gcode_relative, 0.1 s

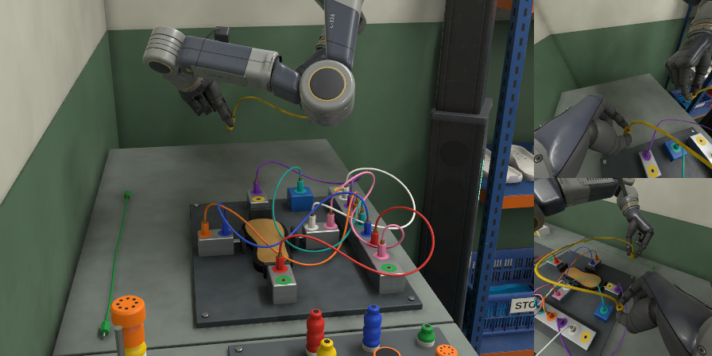R 181 137 214, -27 37 -89, 81 59 0, 1, tips 11 36 123, 16 59 126, 7 45 62, -10 43 55, -23 42 51. L 323 263 214, -44 -29 -85, -53 85 -2, 2, tips 13 -33 125, 16 -57 126, 6 -45 63, -10 -43 56, -22 -42 51. Base. Camera -232 1395 593, 35 -86 -38, -92 -38 0

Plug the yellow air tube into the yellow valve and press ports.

T1 G91 G1 X-15.0 Y5.2 Z-6.8 A2.0 B1.8 C3.1 S0.0
T2 G91 G1 X-11.9 Y3.9 Z-6.8 A-1.1 B2.4 C-0.2 S0.0
